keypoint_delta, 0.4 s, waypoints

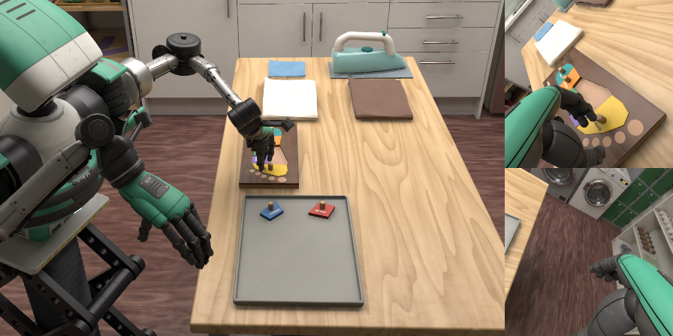R -143 614 732, 0 100 0, 92 0 -39, 96, tips 15 -12 123, 21 106 124, 4 106 125, -13 107 122, -28 104 102. L 9 833 1326, 0 100 1, -29 1 -96, 34, tips 15 -22 125, 24 -71 125, 6 -71 126, -10 -40 65, -22 -40 58. Base. Camera 899, -1 54 84, 100 3 0

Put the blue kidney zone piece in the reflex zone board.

R500500500500500499500500499 L513505372487501500513501498t500501499i500500500r500500500l501501501 B500500500
